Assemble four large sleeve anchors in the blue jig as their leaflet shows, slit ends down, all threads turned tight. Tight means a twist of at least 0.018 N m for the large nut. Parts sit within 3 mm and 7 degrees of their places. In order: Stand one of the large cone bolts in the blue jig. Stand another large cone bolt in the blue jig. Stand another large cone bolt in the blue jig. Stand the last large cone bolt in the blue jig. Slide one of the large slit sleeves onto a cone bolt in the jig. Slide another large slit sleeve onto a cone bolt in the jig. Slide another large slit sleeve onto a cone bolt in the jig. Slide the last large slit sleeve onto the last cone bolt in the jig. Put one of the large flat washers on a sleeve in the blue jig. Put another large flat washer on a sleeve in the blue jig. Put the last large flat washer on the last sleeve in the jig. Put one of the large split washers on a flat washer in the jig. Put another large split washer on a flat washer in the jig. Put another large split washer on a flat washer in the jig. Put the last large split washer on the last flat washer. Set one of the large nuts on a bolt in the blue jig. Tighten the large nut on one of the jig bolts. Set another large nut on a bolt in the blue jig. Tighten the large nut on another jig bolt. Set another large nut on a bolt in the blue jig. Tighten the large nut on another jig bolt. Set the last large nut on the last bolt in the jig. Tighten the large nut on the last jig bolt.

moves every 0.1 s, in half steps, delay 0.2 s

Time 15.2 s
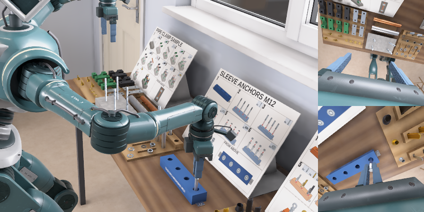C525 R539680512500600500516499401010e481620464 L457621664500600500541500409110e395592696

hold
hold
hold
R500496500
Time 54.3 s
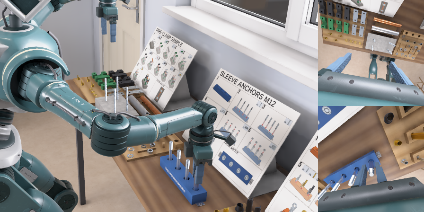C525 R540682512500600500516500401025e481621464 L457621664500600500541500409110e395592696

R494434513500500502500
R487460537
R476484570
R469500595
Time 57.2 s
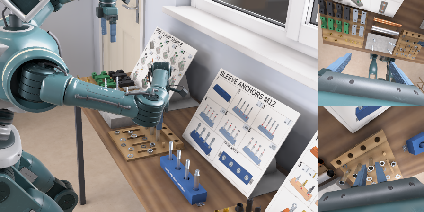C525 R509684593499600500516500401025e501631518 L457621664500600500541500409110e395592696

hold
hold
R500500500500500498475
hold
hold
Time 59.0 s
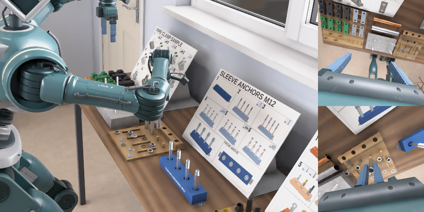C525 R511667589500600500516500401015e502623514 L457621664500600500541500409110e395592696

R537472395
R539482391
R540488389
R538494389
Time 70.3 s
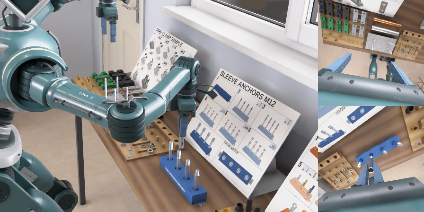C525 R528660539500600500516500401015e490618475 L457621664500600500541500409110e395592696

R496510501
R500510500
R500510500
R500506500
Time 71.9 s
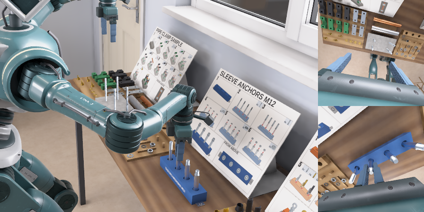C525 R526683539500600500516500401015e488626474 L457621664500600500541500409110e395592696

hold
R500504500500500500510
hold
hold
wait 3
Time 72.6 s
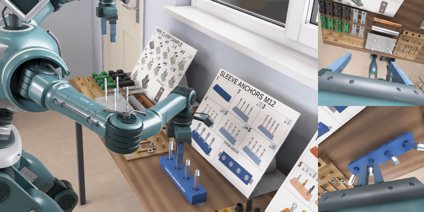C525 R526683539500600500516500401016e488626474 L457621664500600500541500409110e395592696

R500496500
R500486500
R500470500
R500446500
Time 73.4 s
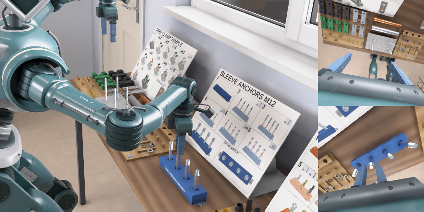C525 R526672539500600500516500401025e489622474 L457621664500600500541500409110e395592696

R472492580
R467504598
R466508600e534508573
R466512602e533504581
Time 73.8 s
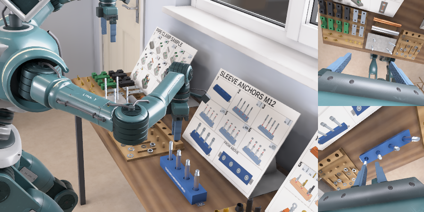C525 R522667552500600500516500401025e495623484 L457621664500600500541500409110e395592696

R466514602e528508582
R464518602
R464516600
R466520600500500500500
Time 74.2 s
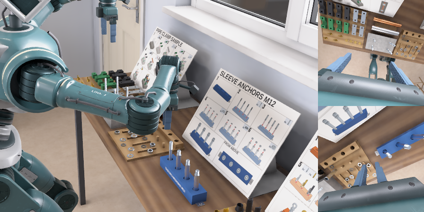C525 R514670573500600500516500401025e501625502 L457621664500600500541500409110e395592696

R466518602
R466518602
R466518600
R467518594
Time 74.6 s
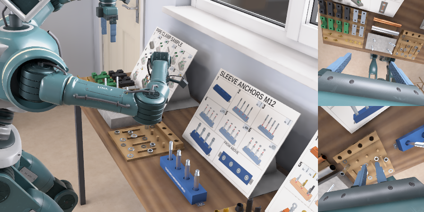C525 R506673594500600500516500401025e502627522 L457621664500600500541500409110e395592696

R469518585
R477514563
R487508541
R495504519
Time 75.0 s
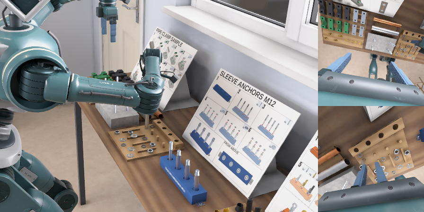C525 R499677613500600500516500401025e499628539 L457621664500600500541500409110e395592696

hold
hold
hold
hold
R500514500
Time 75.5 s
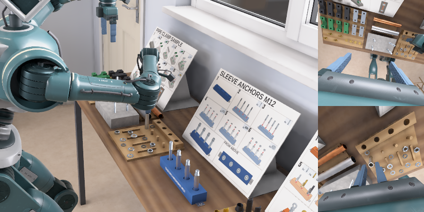C525 R498678616500600500516500401025e498628541 L457621664500600500541500409110e395592696

R498530498
R498538498
R500534500
R500520500
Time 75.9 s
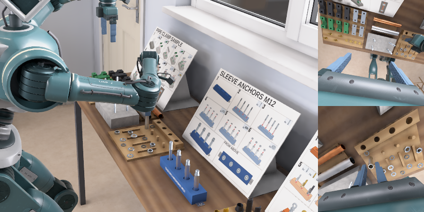C525 R498683616500600500516500401025e498630541 L457621664500600500541500409110e395592696

R500508500
hold
hold
R500500500500500500476
hold
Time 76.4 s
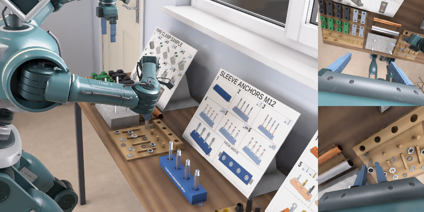C525 R498685616500600500516500401025e497632540 L457621664500600500541500409110e395592696

hold
hold
hold
hold
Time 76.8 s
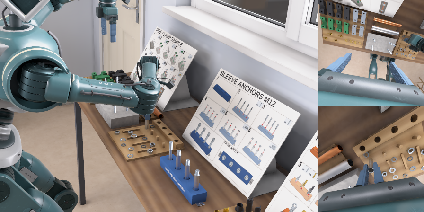C525 R498686616500600500516500401015e497632540 L457621664500600500541500409110e395592696

R500492500
R500480500
R500460500
R500442500
R507434484
R516442456
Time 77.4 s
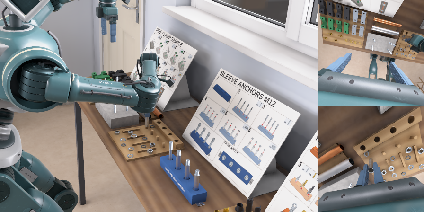C525 R498680616500600500516500401015e498628541 L457621664500600500541500409110e395592696

R525454428
R530464409
R534466400
R536470398
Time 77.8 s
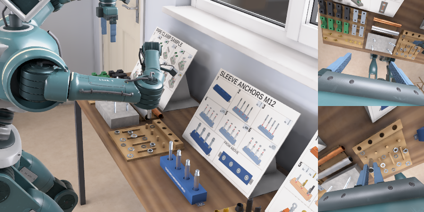C525 R502669606500600500516500401015e502623528 L457621664500600500541500409110e395592696

R535474396
R535478396
R537480393
R537482395
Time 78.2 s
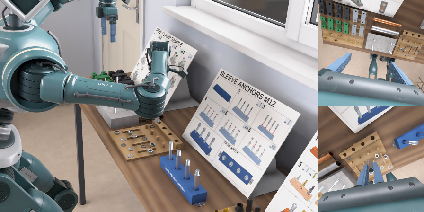C525 R510663584500600500516500401015e502621507 L457621664500600500541500409110e395592696

R536484398
R533490402
R526498420
R519504448
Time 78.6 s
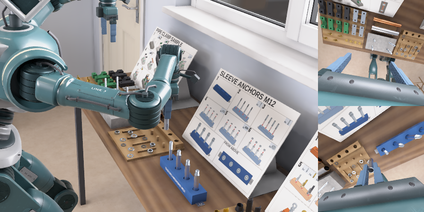C525 R518659563500600500516500401015e497619489 L457621664500600500541500409110e395592696

R511506473
R504504489500500500500
hold
hold
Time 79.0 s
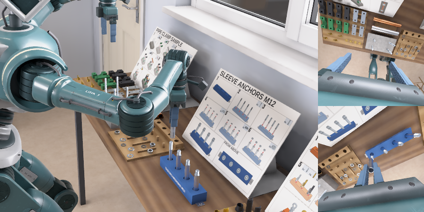C525 R521660553500600500516500401015e495619483 L457621664500600500541500409110e395592696

R500500502
hold
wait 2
R496506499
R491512498
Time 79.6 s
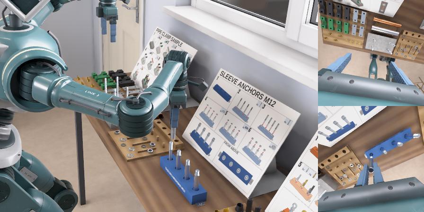C525 R521660553500600500516500401015e495619483 L457621664500600500541500409110e395592696

R493514497
R498510500
R500510500
R500510500
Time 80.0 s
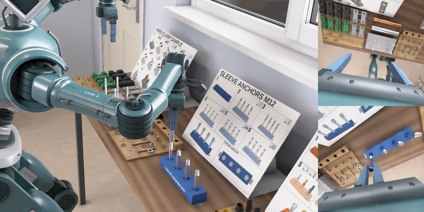C525 R520662553500600500516500401015e494620483 L457621664500600500541500409110e395592696

hold
R500502500
hold
hold
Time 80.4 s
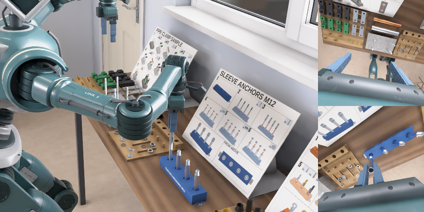C525 R520664553500600500516500401015e494621483 L457621664500600500541500409110e395592696

R500512500
R498526500
R498546500
R500560500
R500568500
R500566500
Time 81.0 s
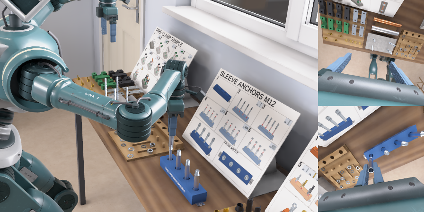C525 R520671553500600500516500401015e494624482 L457621664500600500541500409110e395592696

R500550500
R498532500
R498514500
R500504500
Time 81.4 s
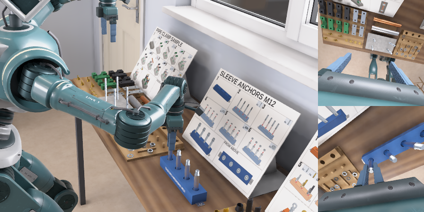C525 R520682553500600500516500401015e493628482 L457621664500600500541500409110e395592696

hold
R500502500500500500500
R500502500500500500516
hold
hold
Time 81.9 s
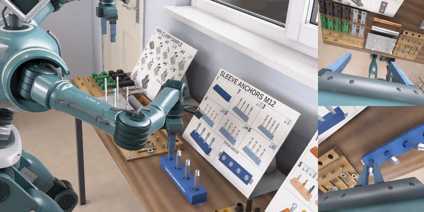C525 R520683553500600500516500401015e493628482 L457621664500600500541500409110e395592696

hold
R500498500
R500484502
R500466502
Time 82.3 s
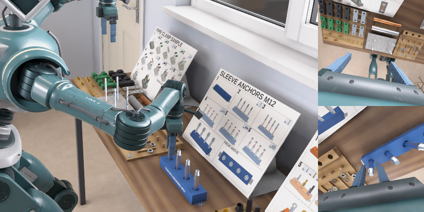C525 R520684553500600500516500401031e493628482 L457621664500600500541500409110e395592696

R500440502
R496426501
R483440505
R466470513
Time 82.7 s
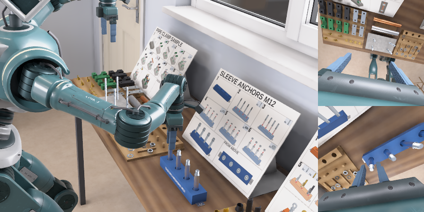C525 R520675553500600500516500401031e493624482 L457621664500600500541500409110e395592696

R443510521
R422540529
R412560531
R412564531
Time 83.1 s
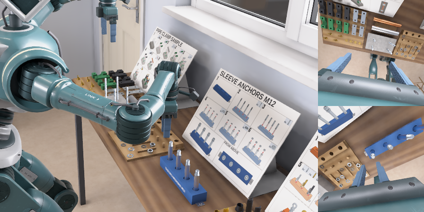C525 R511671556500600500516500401031e494625483 L457621664500600500541500409110e395592696

R416566530498500500500
R424560528
R443546521
R464530513
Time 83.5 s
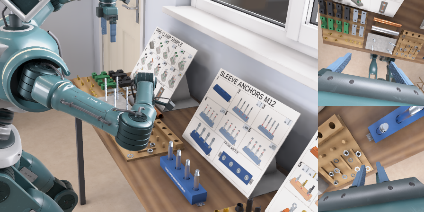C525 R493684562500600500516500401031e494633487 L457621664500600500541500409110e395592696

R483514505
hold
hold
hold
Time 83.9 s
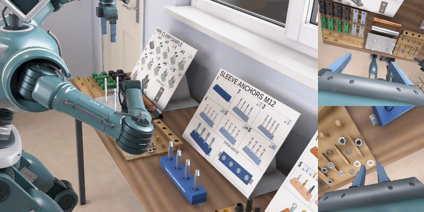C525 R486690564500600500516500401031e494635489 L457621664500600500541500409110e395592696

hold
R498508500
R498518502
R498530502500498500500
R498536500
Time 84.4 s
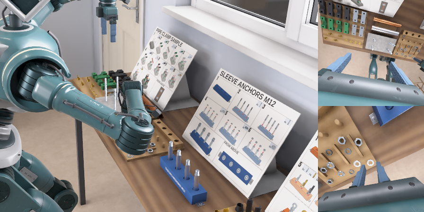C525 R486691564500600500516500401031e494636489 L457621664500600500541500409110e395592696

R498532500
R498522500
R500510500
hold
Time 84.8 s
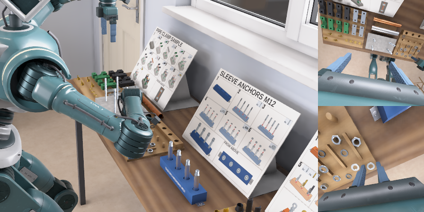C525 R486697565500600500517500401030e493638489 L457621664500600500541500409110e395592696

hold
R500504500
R500500500
hold
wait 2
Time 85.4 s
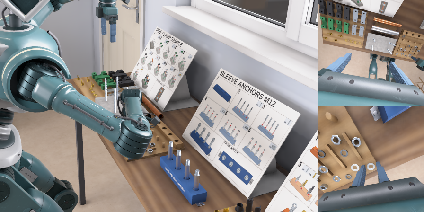C525 R486697565500600500517500401031e493638489 L457621664500600500541500409110e395592696

R500500500500500500470
hold
hold
hold
hold
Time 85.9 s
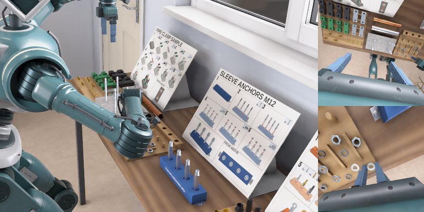C525 R485697565500600500517500401023e493638489 L457621664500600500541500409110e395592696

hold
R502492500
R502480498
R514462487
R533444469
R552438452
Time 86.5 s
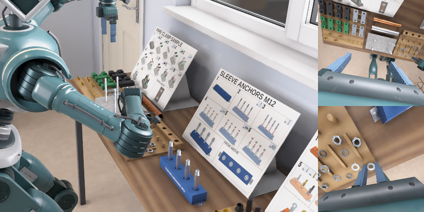C525 R486694564500600500517500401022e493636488 L457621664500600500541500409110e395592696

R564442437
R570446430
R574452427500502500500
R576458427
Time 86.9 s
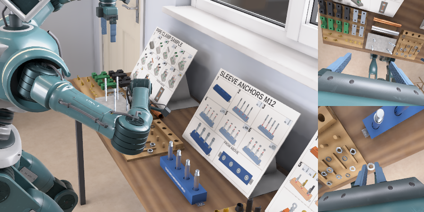C525 R497682554500600500517500401022e490628477 L457621664500600500541500409110e395592696

R577462425
R577466425500500500500
R579470422
R581474422
